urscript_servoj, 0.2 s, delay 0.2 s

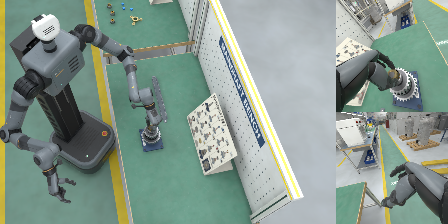R joints -11 40 18 124 19 -74 94, 515 -502 316, 62 25 -74, 29 -95 -8, 48, tips 17 2 124, 28 90 125, 6 44 75, -13 40 66. L joints 33 34 -41 98 35 -63 35, 621 72 180, -5 -15 -99, -95 32 0, 16, tips 17 -25 124, 26 -70 125, 6 -45 64, -14 -43 56. Torso joints 774. Base. Camera 1062 -662 1922, -21 44 -87, 85 52 6
servoj([-0.1990, 0.7045, 0.3136, 2.1657, 0.3368, -1.2874, 1.6403]) # right
rq_move(127) # right
set_thumb([0.017, 0.002, 0.124]) # right
set_index([0.028, 0.090, 0.125]) # right
set_middle([0.006, 0.044, 0.075]) # right
set_ring([-0.013, 0.040, 0.066]) # right
servoj([0.5689, 0.5901, -0.7139, 1.7174, 0.6039, -1.0959, 0.6131]) # left
rq_move(213) # left
set_thumb([0.017, -0.025, 0.124]) # left
set_index([0.026, -0.070, 0.125]) # left
set_middle([0.006, -0.045, 0.064]) # left
set_ring([-0.014, -0.043, 0.056]) # left
set_torso([0.774])
set_base([0.000, 0.000, 0.0000])

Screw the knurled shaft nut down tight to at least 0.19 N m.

servoj([-0.2008, 0.7046, 0.3170, 2.1673, 0.3395, -1.2881, 1.6386]) # right
set_index([0.027, 0.091, 0.125]) # right
set_ring([-0.013, 0.041, 0.066]) # right
servoj([0.5712, 0.5917, -0.7110, 1.7133, 0.6017, -1.1004, 0.6152]) # left
rq_move(201) # left
set_thumb([0.016, -0.021, 0.123]) # left
set_index([0.026, -0.073, 0.124]) # left
set_ring([-0.014, -0.042, 0.057]) # left
set_base([0.000, 0.000, 0.0014])
